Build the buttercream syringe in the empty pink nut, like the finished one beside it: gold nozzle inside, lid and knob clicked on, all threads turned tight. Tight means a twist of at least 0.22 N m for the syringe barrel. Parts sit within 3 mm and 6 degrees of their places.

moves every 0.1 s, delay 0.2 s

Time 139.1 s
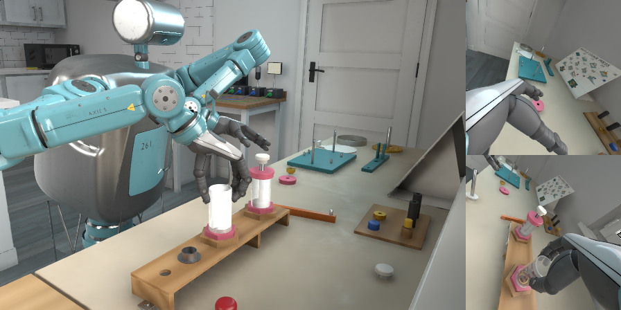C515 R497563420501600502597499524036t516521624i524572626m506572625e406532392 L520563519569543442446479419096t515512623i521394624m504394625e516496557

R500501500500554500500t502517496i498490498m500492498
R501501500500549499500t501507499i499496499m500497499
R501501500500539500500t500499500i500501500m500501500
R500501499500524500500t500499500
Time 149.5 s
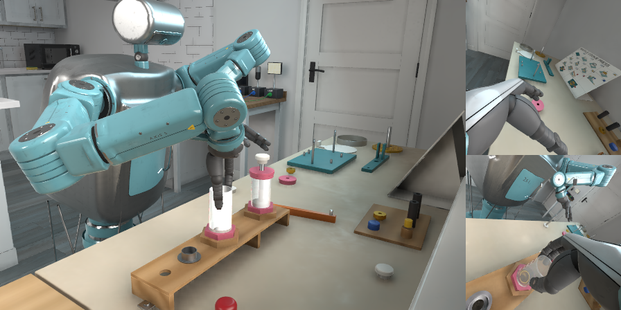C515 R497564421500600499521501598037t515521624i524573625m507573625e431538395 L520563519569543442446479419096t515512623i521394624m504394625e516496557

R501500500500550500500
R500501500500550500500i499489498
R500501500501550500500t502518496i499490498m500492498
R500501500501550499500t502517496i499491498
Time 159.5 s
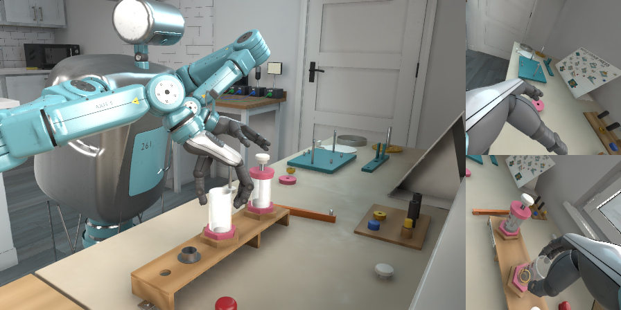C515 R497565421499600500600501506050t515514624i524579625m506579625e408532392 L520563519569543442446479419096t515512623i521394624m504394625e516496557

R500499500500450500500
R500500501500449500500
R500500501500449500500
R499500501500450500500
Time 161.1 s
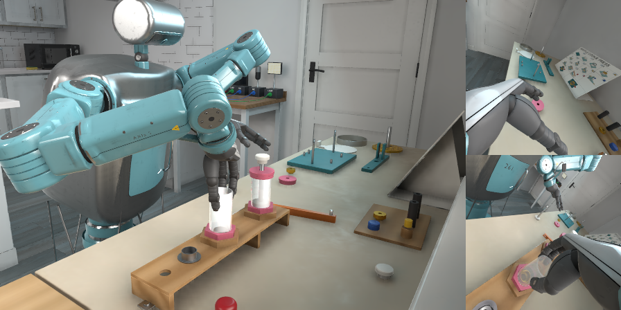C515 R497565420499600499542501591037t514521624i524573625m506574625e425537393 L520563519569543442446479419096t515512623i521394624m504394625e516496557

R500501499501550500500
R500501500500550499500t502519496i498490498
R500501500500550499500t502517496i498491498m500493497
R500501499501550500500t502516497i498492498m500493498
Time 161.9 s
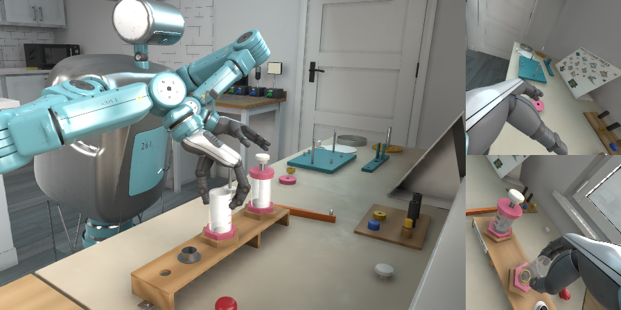C515 R497566421499600500595501468037t515520624i524572625m506573625e410532392 L520563519569543442446479419096t515512623i521394624m504394625e516496557

R500500499500534500500t500499500i500501500m500501500
R500501499500519501500t500499500i500502500m500501500
R500501500500505501500t500499500i500502500m500502500
R500500500500489500500t501499500i500503500m500503500
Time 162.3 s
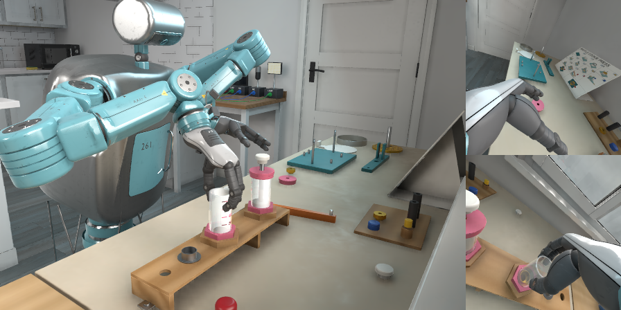C515 R497565420500600501563500423040t514518625i524573625m506574625e425536393 L520563519569543442446479419096t515512623i521394624m504394625e516496557

R501500500500475500500t501496500i500505500m500505500
R500501500500463500500t501496500
R500500500500454500500t500496500
R500500500500450500500t500499500
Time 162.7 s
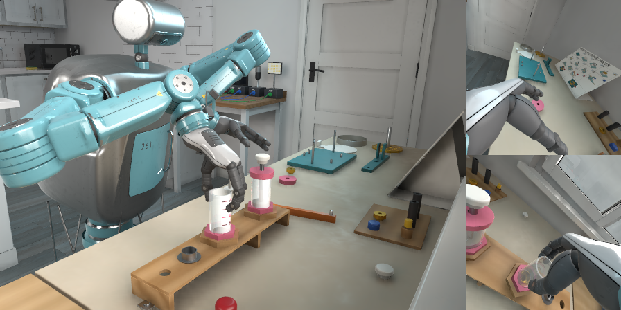C515 R497566420499600500579501439047t515516625i524577625m507577625e422535393 L520563519569543442446479419096t515512623i521394624m504394625e516496557

R500499500500450500500i500501500
R500500500501450500500
R501499500501450499500
R501499500501450499500e511502499
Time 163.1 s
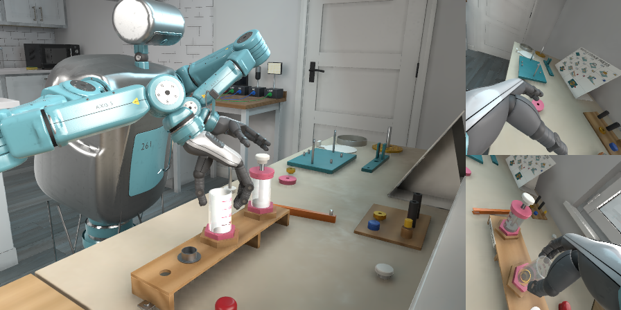C515 R497566421498600499600502506050t515514624i524579625m507579625e408532392 L520563519569543442446479419096t515512623i521394624m504394625e516496557

R500500500500450499500
R500500501500450500500
R500501501500449500500
R500500501500449500500
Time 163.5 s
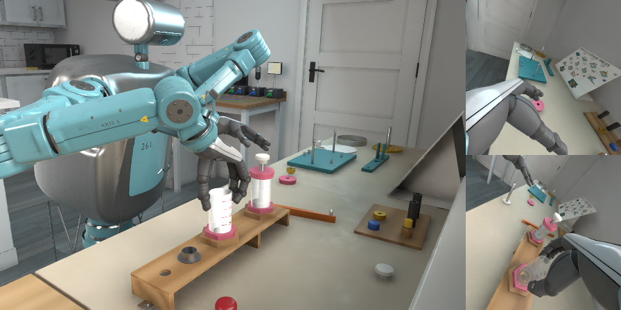C515 R497566420500600500570500571050t515514624i524579625m507579625e412533392 L520563519569543442446479419096t515512623i521394624m504394625e516496557

R499500500499451500500t500503500i500497500m500497500
R500500500499458500500t500505500i500495500m500495500
R500500500499467500500t500505500i500495500
R500500500499482500500t500505500i500495500m500495500
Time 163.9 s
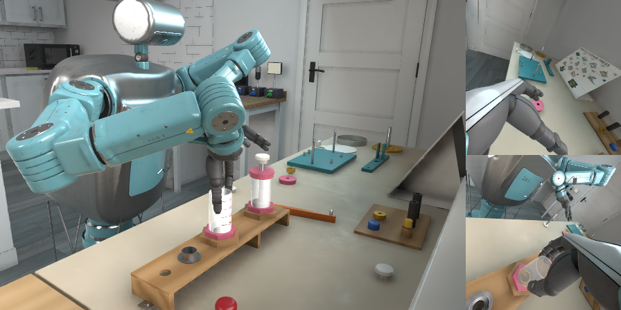C515 R497566421500600500506500600048t515515625i524578625m506578625e430538394 L520563519569543442446479419096t515512623i521394624m504394625e516496557

R500500500499496500500t500504500i500496500
R500500500499510500500i500498500m500499500e490496497
R500500500500522500500t501511498i499495499m500496499
R499501500500534500500t502519495i499492498m500492497
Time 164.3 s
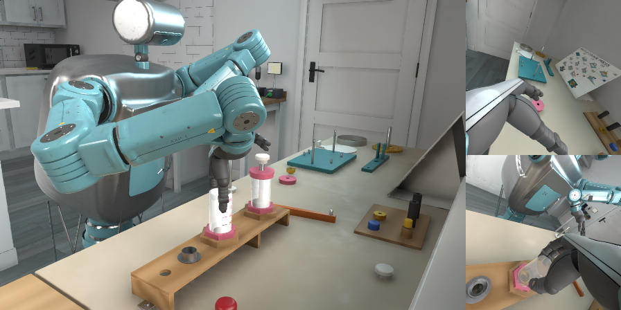C515 R497566421500600500486500599040t515519625i524573626m507573625e438538397 L520563519569543442446479419096t515512623i521394624m504394625e516496557

R500501499500542500500t502521495i499491498m499491497
R500500500500545500500t502521495i499489498m499489497
R500500500500545500500
R500500499501545500500
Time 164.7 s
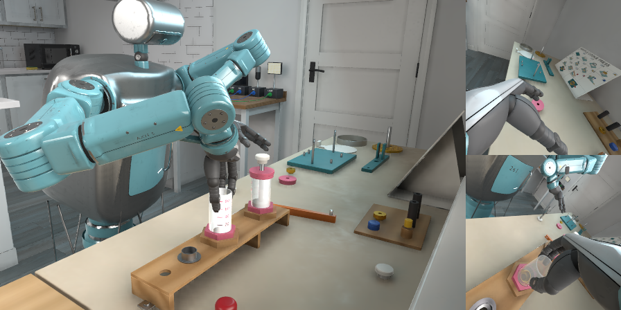C515 R497566421499600499537501593037t515521624i524573625m506572625e426537393 L520563519569543442446479419096t515512623i521394624m504394625e516496557

R500500499501544499500t503521495
R500500500500538499500
R501500500501529500500t503519496m500491498
R501500500501517500500
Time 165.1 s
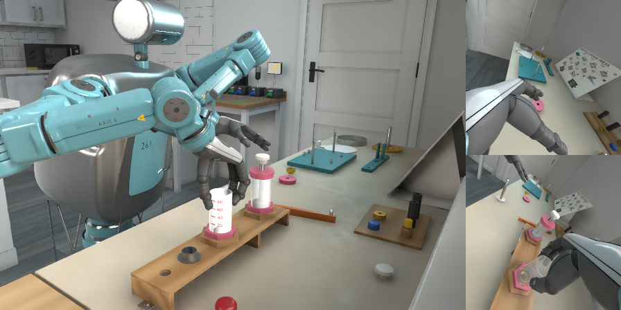C515 R497566420500600499585501552037t515521624i524572625m506572625e411533392 L520563519569543442446479419096t515512623i521394624m504394625e516496557

Rt502518496i499491498
Rt502517496m500492497
Rt502516497i499492499m500493498
R500500500500501500500t502519496i498491498m500492497
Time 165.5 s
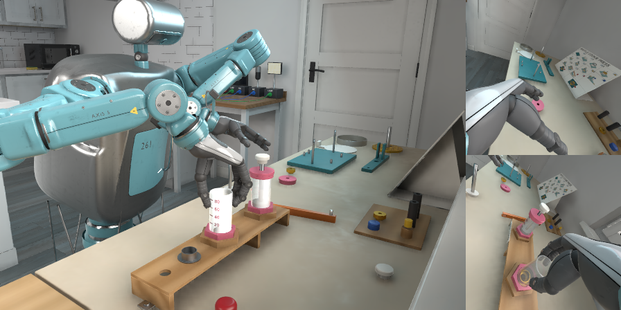C515 R497566420500600500594500533037t515520624i524572625m506572625e407532392 L520563519569543442446479419096t515512623i521394624m504394625e516496557

R500500500500505500500t503529492i498486497m500487496
R500500500500509500500t503531490i498484496m500486495
R500500500500513500500t504532490i498483496m499485495
R500500500500517500500t503529491i498485496m499486495
R500500500500518500500t503523494i498488497m499489496
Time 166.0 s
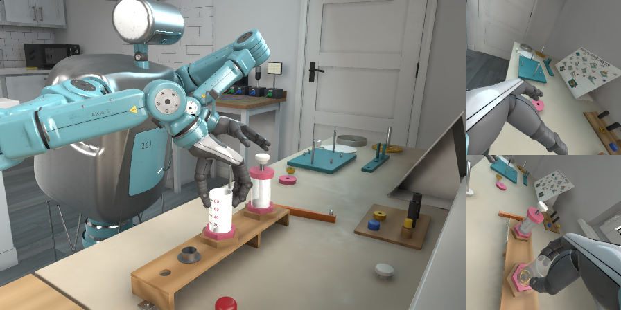C515 R497566420500600500596500527036t515521624i524572625m507571625e407532392 L520563519569543442446479419096t515512623i521394624m504394625e516496557

R500500500500518500500
R501500500500518500500
R501500500500519500500t504525493i499487497m500488496
R500500500500519500500t505528492i498486497m500487496e507499499
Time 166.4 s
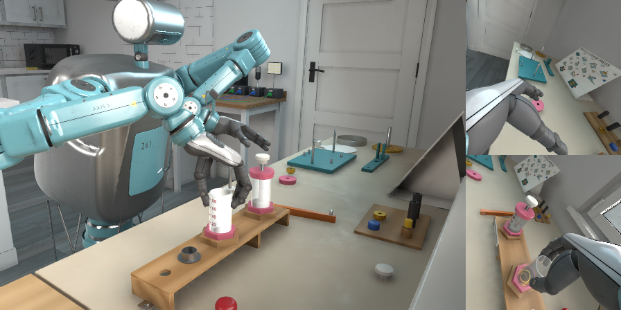C515 R497566420499600500600501502036t515521624i524572625m506571625e407532392 L520563519569543442446479419096t515512623i521394624m504394625e516496557

R500500499500519500500t506531491i498485496m500485495
R500500499500519500500t507532490i498484496
R500500499500519500500t509532490m499484494
R500500499500519500500i497485496
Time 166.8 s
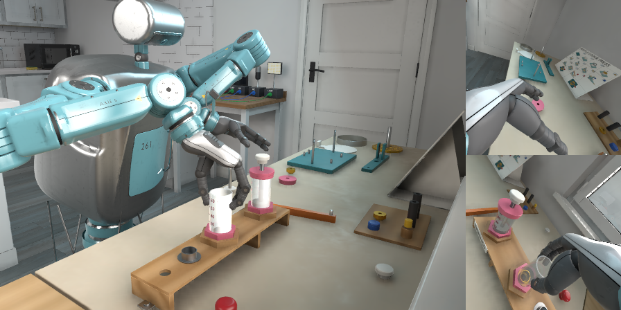C515 R497566421499600500597501475036t512521624i524571625m507572625e410532392 L520563519569543442446479419096t515512623i521394624m504394625e516496557

R500500499500518500500t513532490
R500500499500514500500
R500500499500495500500t515533490m498483494
hold
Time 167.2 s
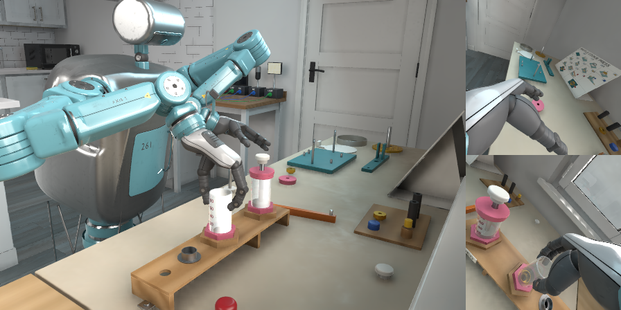C515 R497566421500600501587500451035t508521624i525570625m508572625e416534392 L520563519569543442446479419096t515512623i521394624m504394625e516496557

Rt516533489
hold
hold
R500500500500502500500t509521496i498491498m499490497
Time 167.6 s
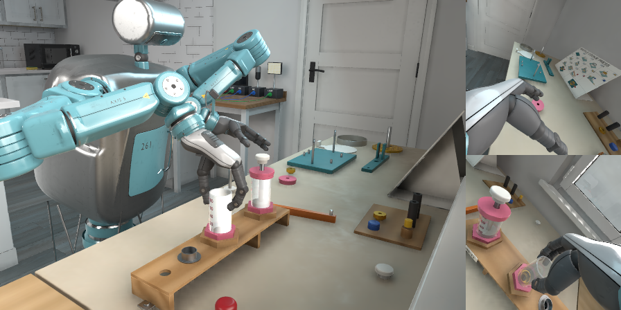C515 R497566421500600501590500456036t511520624i525570625m507572625e414533392 L520563519569543442446479419096t515512623i521394624m504394625e516496557

R500500500500503500500t501503500i500498500m500498500
Rt500499500i500501500m500501500
Rt501499500i500502500m500501500
Rt501499500i499502500m500502500
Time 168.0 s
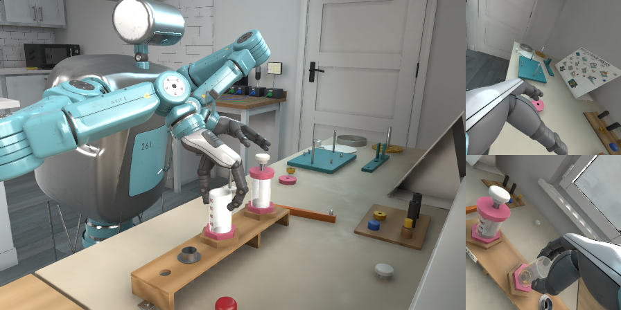C515 R497566421500600501589500455038t510519624i525571625m506572626e415533392 L520563519569543442446479419096t515512623i521394624m504394625e516496557

R500499500t501498500i500502500m500503500
R500491500t502493500i499507500m500507500
R500483500500499500500t504491500i499510500m500508500
R500480500t504494500i499508500
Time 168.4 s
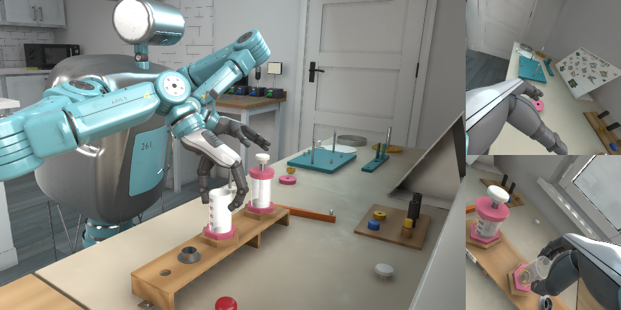C515 R497565420500600501589500454043t510517624i525573625m507575626e415533392 L520563519569543442446479419096t515512623i521394624m504394625e516496557

R500482500t503498500
R500490500i500501500
R500497501t501501500
hold
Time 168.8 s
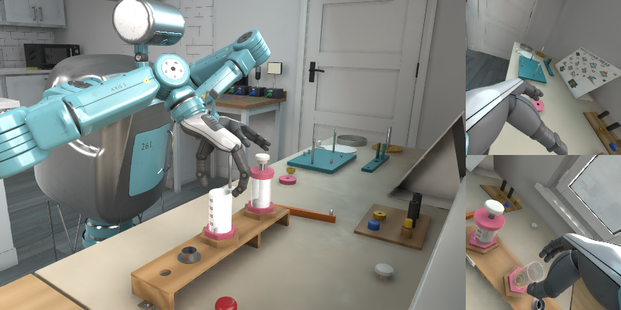C515 R497558420500600501589500455057t514510624i524582625m507582626e417532392 L520563519569543442446479419096t515512623i521394624m504394625e516496557

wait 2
Rt500498501i499504501m499495498
Rt500491501i496511501m498481489
Rt500483500i494518500m499467471
Rt501480498i494518497m500467458
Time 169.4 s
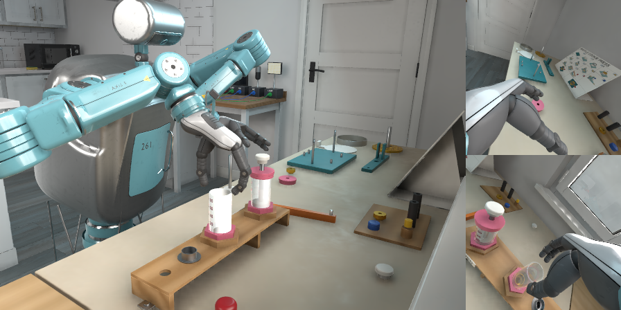C515 R497557421500600501589500455058t515508625i523587626m505576623e417532392 L520563519569543442446479419096t515512623i521394624m504394625e516496557

Ri495512497m502482463
Rt500492498m501493477
hold
Rm500499496
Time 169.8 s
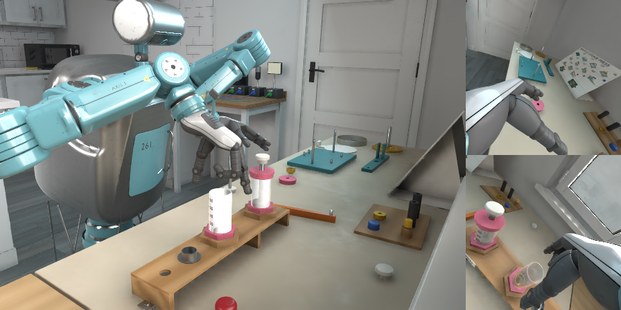C515 R497557421500600501589500455068t515490623i517602625m506545581e417532392 L520563519569543442446479419096t515512623i521394624m504394625e516496557

Rt500499500
hold
Rt500502501i499499500
R500497504499496500500t500512502i499494501 L504497502500498501500e498492505
R501492512498491499500t500516501i499489500 L510493507499496503500e496483515
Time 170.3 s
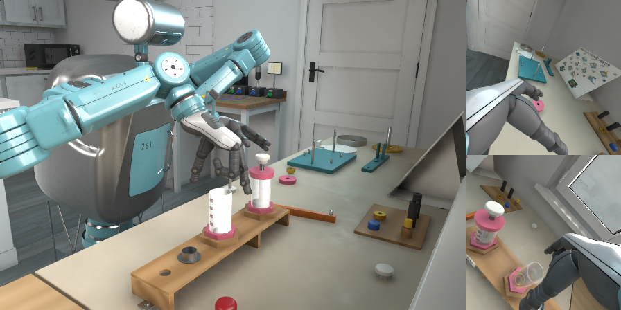C515 R497557421500600501589500455071t515487623i516602625m506543575e417532392 L520563519569543442446479419096t515512623i521394624m504394625e516496557

R501486524497484498500t500512500i500492499 L517487513497493506500e498478533
R501481534496477497500t500510500 L523483519496490508500e501480548
R502481542494472496500t500511500i500494499 L528480523496488510500
R502482547493468496500t500513500i500489500 L532477524495487511500
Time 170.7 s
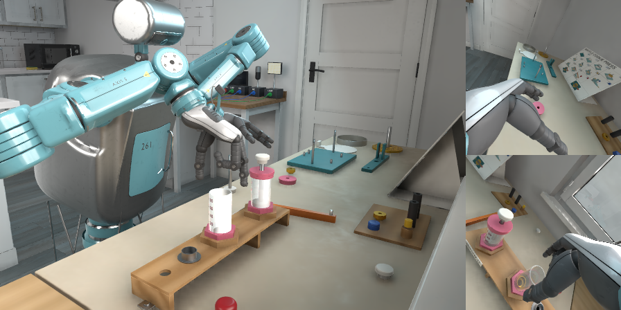C515 R497554426502600498594498467050t515502624i515590626m506543575e419531392 L524560522571545445451475416096t515512623i521394624m504394625e515490564

R501487550493466496500t500511500i500487500 L533476525495486511500
R501493551494466496500t500510500i500488500e525499505 L533476525495486511500
R501499551494467496500t500509500i500488500e527500506 L533476524495486511500e496507543
R501504552494467496500t500508500i500488500e530503508 L533477525495486511500
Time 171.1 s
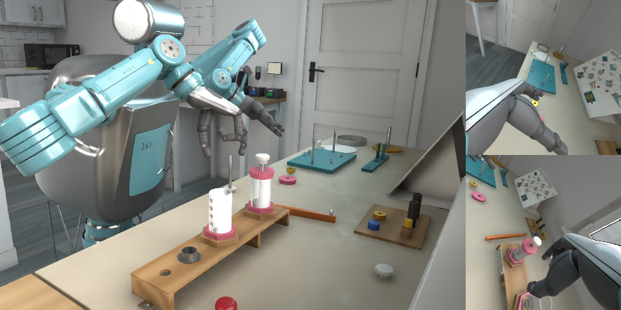C515 R498547445510599491599491512033t515514624i515580625m506543575e428530393 L537551533572553456473462411096t515512623i521394624m504394625e514486589

R502508552494468496500t500509500i500495500 L533477525496486510500
R502510550494468496500t500503500i500495500 L533476525496486510500
R501511550494468496500t500504500i500497500 L531477523496486510500
R501512550494469496500t500503499i500495499 L529480522496488509500
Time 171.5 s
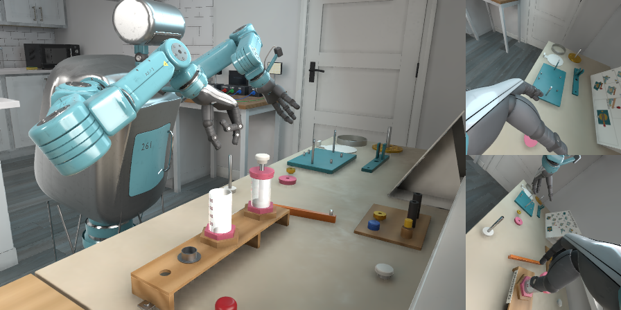C515 R499548467521597489581489558017t515524625i515568625m506543575e441531397 L551541544571562466499454411096t515512623i521394624m504394625e512488605

R501512550494469496500t501514496i502486496m500500497 L524484518496490507500
R501511550494469496500t500504499i500496499m500500499 L517489513497493505500
R501511547495470497500t501511497i502490497m500500498 L510493507499496503500
R501510542495473497500t500494502i499507502m500500502
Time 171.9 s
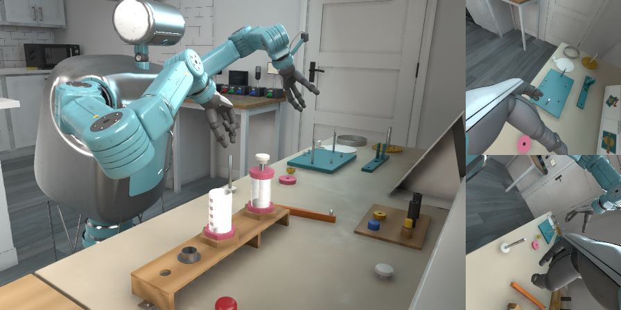C515 R499553488532594492545493589008t515530624i516562624m506543574e457535406 L563533554567570474521449416096t515512623i521394624m504394625e511490609

R501508534496478497500
R501505524497485498500
R501503514499491499500t499497501
hold
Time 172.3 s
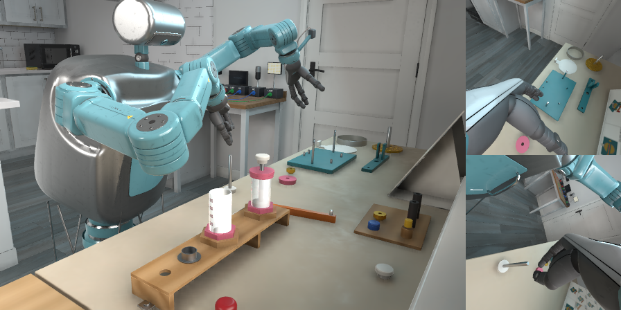C515 R500557507538592498507499600005t516532624i516561624m506543574e470537418 L565531556565572476526449418096t515512623i521394624m504394625e511490608

hold
hold
hold
R500509499
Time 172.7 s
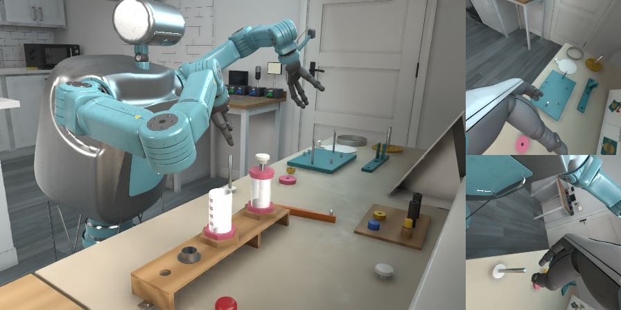C515 R500557511539592501499500600010t515529625i516564625m506543575e472538421 L565531555566572476525449418096t515512623i521394624m504394625e511490608

R500519499499499500500
R501522500
R501520500t500504500i499499500
R500518500t500506500i500497500e495509497
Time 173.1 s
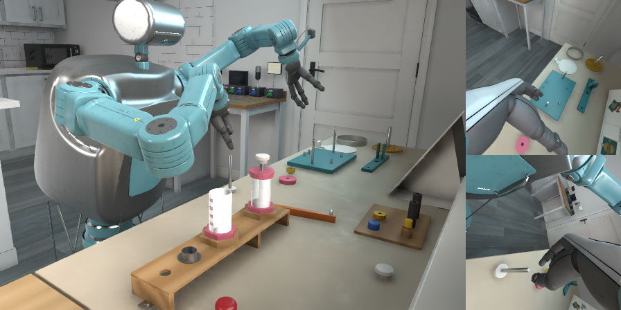C515 R500561510539592500498500600010t515529625i516564625m506543575e472540420 L565531556566571476525449418096t515512623i521394624m504394625e511490608

R500516500t500506500i500496500e495507497
R500510500t500506500i500496500
Rt500505500i500496500
Rt500505500i500496500
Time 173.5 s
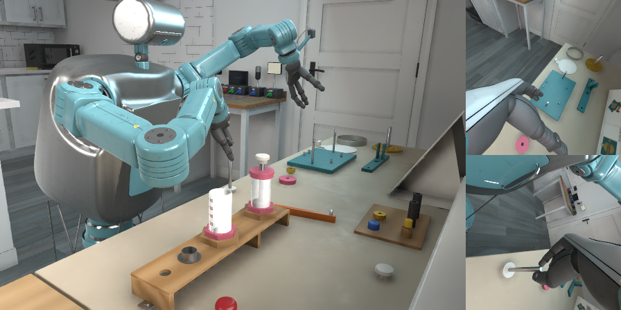C515 R501569510539592500498501600004t515534625i515562625m506543575e470544420 L565531556566571476525449418096t515512623i521394624m504394625e511490609

Rt500501500i500496500
Rt501505498i501495498m500500499
Rt502511496i502490496m500500497
Rt502516494i503487495
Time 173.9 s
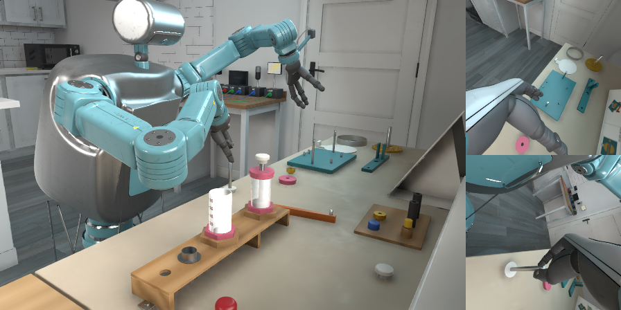C515 R501570510539592500498501600000t515537625i516559626m506543575e470545419 L565531556566572476525449418096t515512623i521394624m504394625e511490608

Ri502487495m500500497
R500498500t501515494i502486495m500500497
R500489500m500500497
R499479498t501515494m500500497
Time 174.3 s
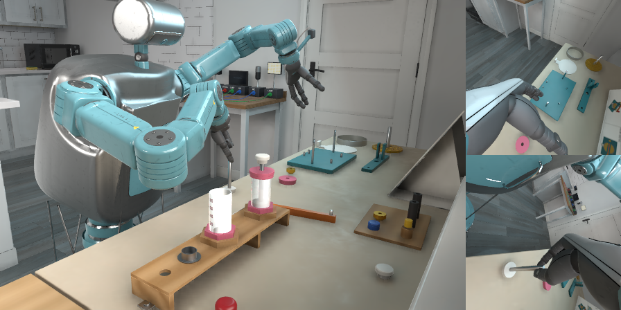C515 R501570510539592500498501600000t516539624i517558625m506544572e470545419 L565531556566572476525449418096t515512623i521394624m504394625e511490608

R499472490500503500500i502485494m500500497
R499469480500507500500i503484494m500500497
R499466469500511500500i503484494m500500497
R498465461500514500500
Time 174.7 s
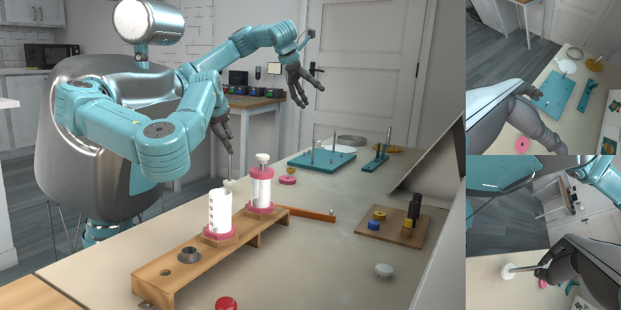C515 R500562509539592500500501600000t515540624i516558625m506544568e470540419 L565531556566571476525449418096t515512623i521394624m504394625e511490608

R498468455500516500500m500500497
R498472452500516500500
R498476450500515500500
R498478449499514500500t502515495m500501499
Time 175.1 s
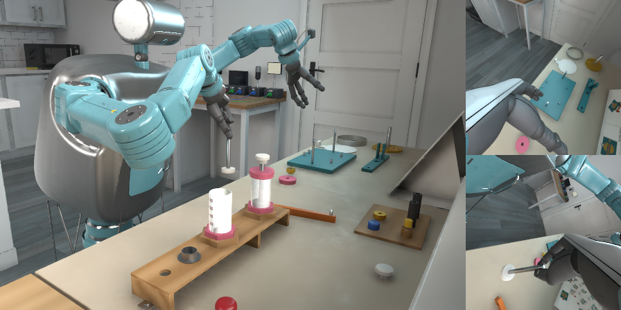C515 R500548493538592492519500598000t515539624i517558625m506544565e462532409 L565531556566571476525449418096t515512623i521394624m504394625e511490609

R498482447499514501500
R497484446500514501500
R497486446500514500500e459493485
R498486446499514500500
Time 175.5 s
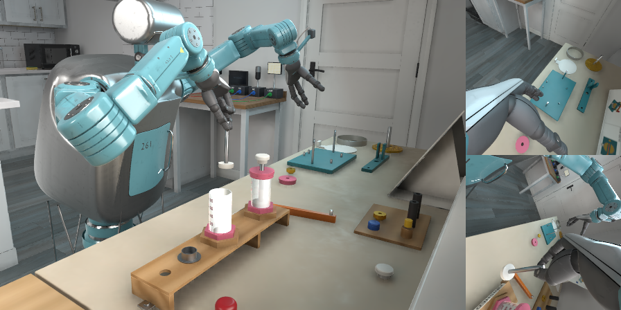C515 R499539470536592484539500592000t515539624i517558625m506545563e446528399 L565531556566571476525449418096t515512623i521394624m504394625e511490609

R498486446499514500500
R498486447500515500500
R498487447500515500500
R498487449499514500500
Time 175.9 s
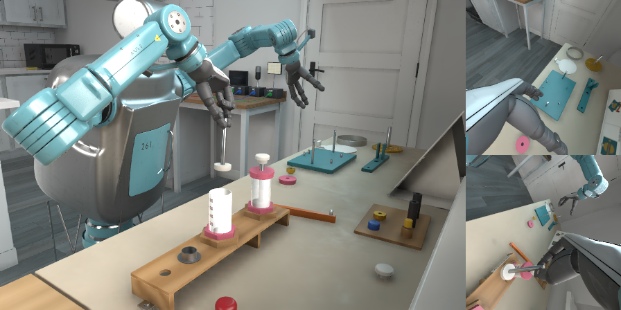C515 R498533447532592478557500582000t515539624i517558625m506545563e429526394 L565531556566572476525449418096t515512623i521394624m504394625e511490609

R498494458499511500500
R499501470499509500500
R499509483
R500513493
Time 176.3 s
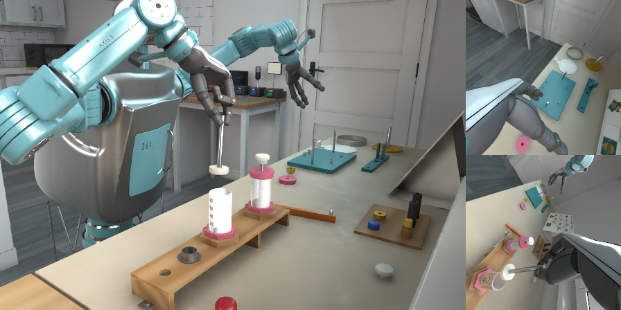C515 R497528426527592472572500569000t515539624i517558625m506545563e420525392 L565531556566571476525449418096t515512623i521394624m504394625e511490609

R500510499
R500504500
hold
hold
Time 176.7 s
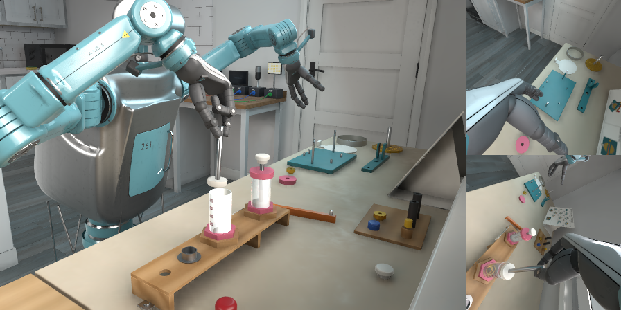C515 R496532421525592470575501566000t515539624i517558625m506545563e415527392 L565531555566572476525449418096t515512623i521394624m504394625e511490608

hold
R500501500501500500500t503515494
R500502500501500499500
R500502499502500499500
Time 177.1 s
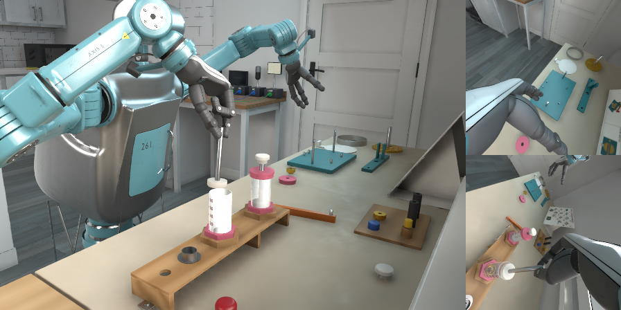C515 R496532421525592470575501566000t515539624i517558625m506545563e415527392 L565531556566572476525449418096t515512623i521394624m504394625e511490608

R500502499502500499500
hold
R500502500501500499500
R500502500502500498500
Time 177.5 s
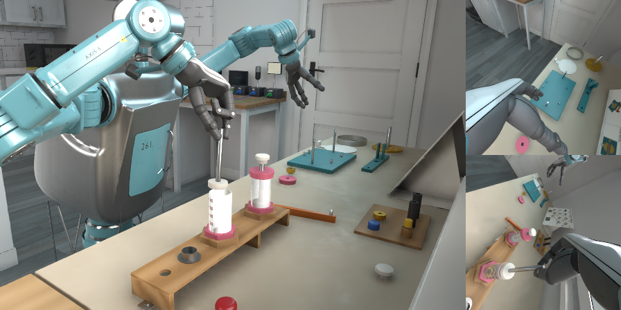C515 R497533421526592472575498566000t516539624i517558625m506545563e413527392 L565531556566572476525449418096t515512623i521394624m504394625e511490608

R500502499
R500502499502500499500
R500502500
R500502499501500499500
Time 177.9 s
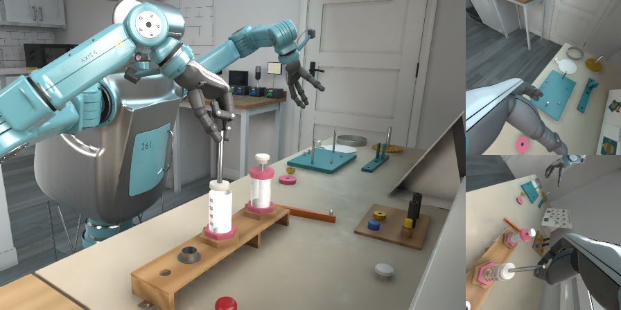C515 R497534421528592474575496566000t516539624i517558625m506545563e411527392 L565531555566572476525449418096t515512623i521394624m504394625e511490608

R500503499501500499500
R500504500
R500505500
R500506500
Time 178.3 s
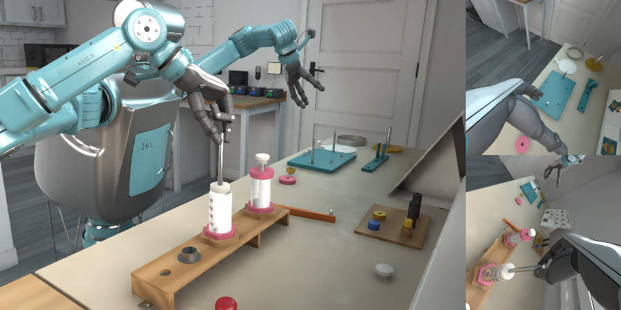C515 R497535420529593476575493566000t516539624i517558625m506545563e409528392 L565531556566572476525449418096t515512623i521394624m504394625e511490608

R500506500
R500499500
hold
hold
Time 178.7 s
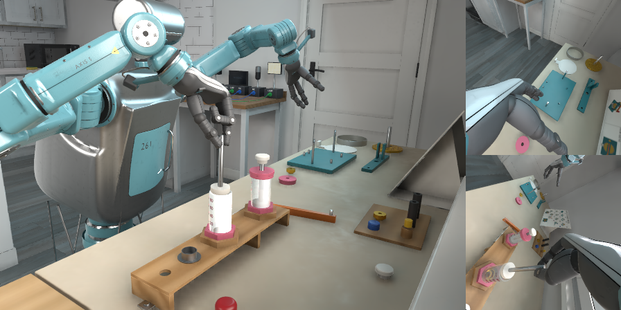C515 R497536420530592476575492566000t515539624i517558625m506545563e408528392 L565531556566571476525449418096t515512623i521394624m504394625e511490608

hold
hold
hold
R500498500
R500495500
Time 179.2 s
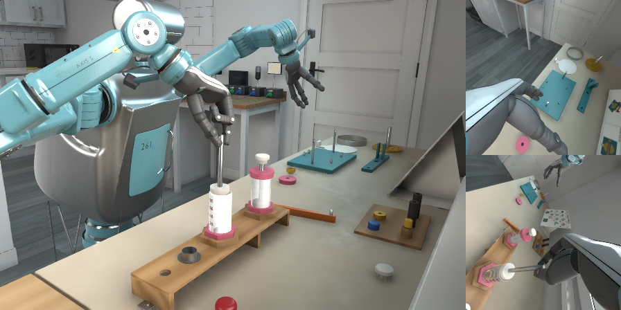C515 R497536420529593476575493566000t516539624i517558625m506545563e409528392 L565531556566572476525449418096t515512623i521394624m504394625e511490608

hold
Rt502509497i501489496m500500499
Rt502505499i500493498
hold
